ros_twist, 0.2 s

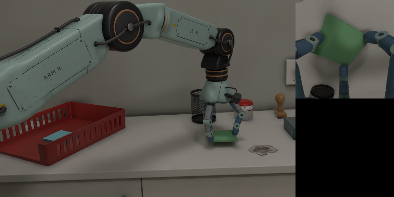R 648 16 37, 0 0 -100, -69 73 0, 76, tips 0 -46 147, 41 21 147, -41 21 147. Camera -207 -698 440, 62 74 -26, 75 -66 -7

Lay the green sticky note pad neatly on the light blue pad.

twist: {linear: {x: -0.001, y: 0.000, z: 0.054}, angular: {x: 0.00, y: 0.00, z: 0.00}}
gripper: {position: 0.062}
thumb: {thumb_x: 0.000, thumb_y: 0.000, thumb_z: 0.000}
index: {index_x: 0.000, index_y: 0.000, index_z: 0.000}
middle: {middle_x: 0.000, middle_y: 0.000, middle_z: 0.000}
